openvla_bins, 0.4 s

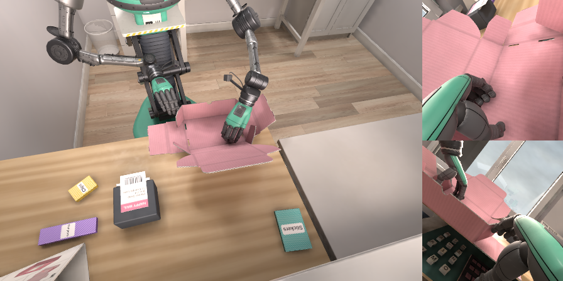R -157 -131 862, 24 91 34, 38 24 -89, 87, tips 15 -5 125, 20 95 126, 4 98 125, -12 99 122, -28 97 106. L 77 -37 835, -5 54 84, 54 -69 47, 47, tips 15 -19 124, 21 -81 125, 4 -80 125, -12 -81 122, -27 -83 109. Base. Camera 1447, 5 -53 -84

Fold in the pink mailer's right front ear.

96 115 129 126 126 119 236 128 128 128 128 130 128 128 128 128 128 128 128 128 128 128 128 128 128 128 128 128 134 128 128 128 128 128 128 128 128 128 128 128 128 128 128 128 128 128 128
